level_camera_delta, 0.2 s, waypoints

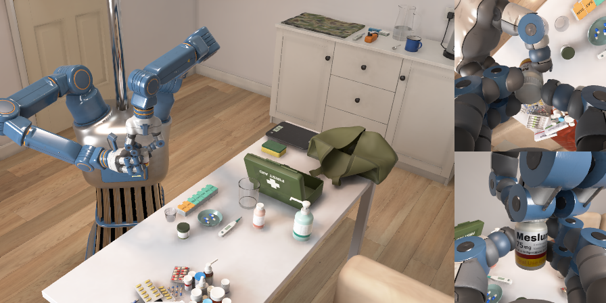R -241 826 1291, 90 -26 -36, -37 2 -93, 23, tips 0 -23 115, 15 23 117, -15 23 117. L -234 788 1292, -5 100 -3, 97 6 25, 16, tips 0 21 107, 16 -15 110, -16 -21 110. Camera 1108, 2 52 85, 100 -3 0

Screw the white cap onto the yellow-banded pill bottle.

R500500500500500500485t500518489i500484492m500484492 L502499499501552500485t500499499i500501500m503503498
